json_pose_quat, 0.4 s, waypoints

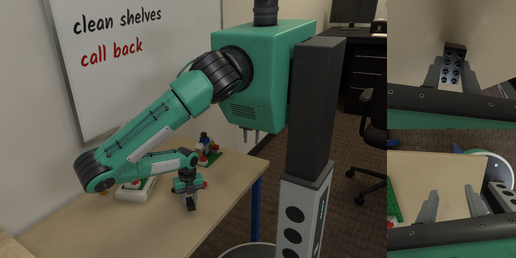R 243 -287 109, -1 1 -100, -97 -26 1, 44. L 258 186 44, 1 0 -100, -61 -80 0, 31. Base. Camera -375 888 817, 58 -69 -43, -79 -62 -6
{"right": {"position": [0.243, -0.287, 0.109], "rotation": [0.001, -0.794, 0.608, 0.007], "gripper": 0.044}, "left": {"position": [0.258, 0.186, 0.044], "rotation": [0.001, 0.948, -0.320, 0.004], "gripper": 0.031}, "base": [0.000, 0.000, 0.000]}

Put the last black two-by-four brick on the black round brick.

{"right": {"position": [0.243, -0.288, 0.109], "rotation": [0.001, -0.794, 0.608, 0.008]}, "left": {"position": [0.320, 0.067, 0.103], "rotation": [-0.001, 0.899, -0.438, 0.001], "gripper": 0.021}}
